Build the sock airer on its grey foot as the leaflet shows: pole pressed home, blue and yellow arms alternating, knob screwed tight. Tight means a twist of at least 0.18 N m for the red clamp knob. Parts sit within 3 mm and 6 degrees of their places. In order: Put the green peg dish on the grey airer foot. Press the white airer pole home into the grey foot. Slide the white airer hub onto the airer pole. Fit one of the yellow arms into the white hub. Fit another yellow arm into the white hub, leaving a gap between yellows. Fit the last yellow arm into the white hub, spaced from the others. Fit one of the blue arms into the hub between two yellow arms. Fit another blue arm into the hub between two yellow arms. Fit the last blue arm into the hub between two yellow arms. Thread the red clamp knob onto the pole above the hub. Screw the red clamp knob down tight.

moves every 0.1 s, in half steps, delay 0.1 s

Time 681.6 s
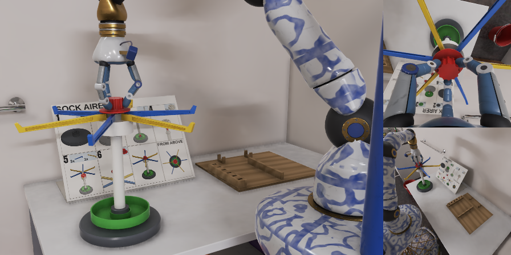C513 R452539471499600499400499498032t500478645i523513646m480513646e532476452

R503502499500612500500
R503502499500612500500
R502502501500612500500
R500500500500612500500t501517492m524486486
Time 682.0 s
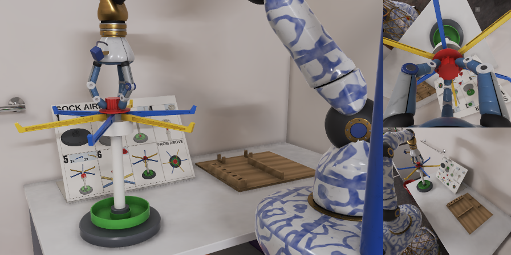C513 R452539471498600500431499573032t500478645i523513646m480513646e532475449

R500500500502614501500t501517492i471487484
R501502498502614501500t501518492i471487483
R500500500500612500500t501518492i470486483
R498500499500612500500
